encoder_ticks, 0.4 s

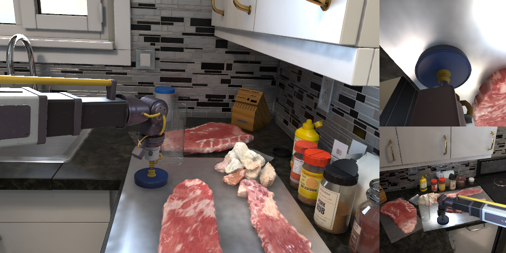R joints 3 82 54 103 0 -82 -43, 679 -29 16, 0 0 -100, 64 -77 0, 0. Torso joints 703. Camera 124 -643 439, 72 62 -31, 66 -75 4
2078,2984,54,103,2048,1110,1563,0,703

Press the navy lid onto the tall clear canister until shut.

2077,3033,53,101,2048,1061,1564,0,703
